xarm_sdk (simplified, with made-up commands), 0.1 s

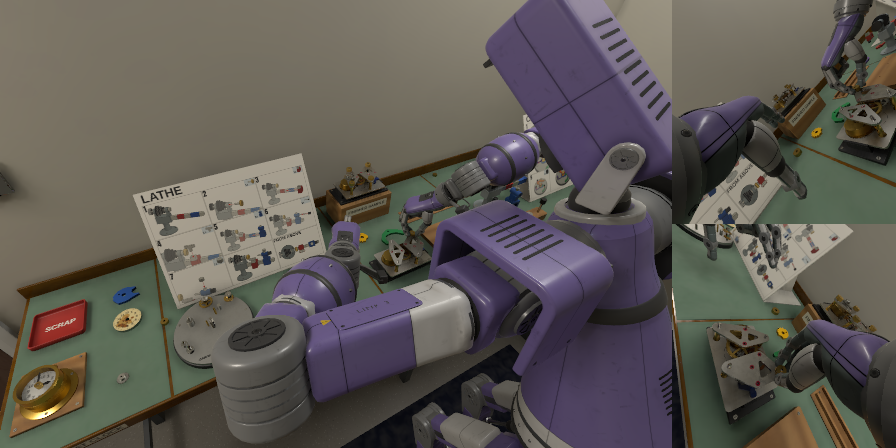R 427 -4 76, 0 0 -100, 75 66 0, 8, tips 14 35 124, 24 60 125, 6 58 125, -10 43 55. L 419 215 120, 42 -19 -89, -74 49 -45, 96, tips 15 12 123, 24 -105 124, 6 -106 125, -10 -40 66. Base. Camera -74 507 713, 66 -34 -67, -46 -89 0
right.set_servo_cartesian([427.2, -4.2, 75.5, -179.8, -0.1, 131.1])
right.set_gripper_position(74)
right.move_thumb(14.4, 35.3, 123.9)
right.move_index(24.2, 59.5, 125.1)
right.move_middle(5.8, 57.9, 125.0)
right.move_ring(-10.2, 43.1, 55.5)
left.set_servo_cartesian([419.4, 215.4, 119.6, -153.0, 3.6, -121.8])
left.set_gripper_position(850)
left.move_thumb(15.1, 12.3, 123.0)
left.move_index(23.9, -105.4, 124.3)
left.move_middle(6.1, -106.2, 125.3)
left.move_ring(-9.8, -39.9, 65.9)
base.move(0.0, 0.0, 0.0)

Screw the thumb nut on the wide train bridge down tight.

right.set_servo_cartesian([427.0, -2.7, 75.3, -179.8, -0.1, 105.1])
right.set_gripper_position(0)
right.move_thumb(18.4, 50.3, 118.9)
right.move_index(22.0, 52.5, 122.9)
right.move_middle(5.7, 50.0, 121.3)
right.move_ring(-10.2, 43.4, 55.2)
left.set_servo_cartesian([419.3, 215.7, 119.5, -153.0, 3.6, -121.8])
left.move_thumb(15.0, 12.0, 123.1)
left.move_index(23.5, -105.6, 124.3)
left.move_middle(5.5, -106.2, 125.3)
left.move_ring(-9.8, -39.9, 65.8)
base.move(-0.2, -0.1, 0.0)
